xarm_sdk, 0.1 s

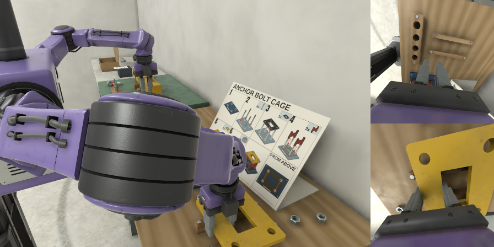R 418 -326 44, -1 0 -100, 100 -10 -1, 47. L 460 306 212, 0 0 -100, 100 -9 0, 20. Base. Camera 145 -677 538, 41 80 -43, 89 -46 -1
right.set_servo_cartesian([418.1, -325.9, 43.8, -179.7, -0.2, 84.4])
right.set_gripper_position(429)
left.set_servo_cartesian([460.1, 305.6, 211.9, -179.9, 0.1, 84.6])
left.set_gripper_position(182)
base.move(0.0, 0.0, 0.0)

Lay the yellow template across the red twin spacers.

right.set_servo_cartesian([412.3, -292.4, 101.6, -179.7, -0.1, 84.4])
right.set_gripper_position(338)
left.set_servo_cartesian([459.4, 306.2, 212.1, -180.0, 0.1, 84.6])
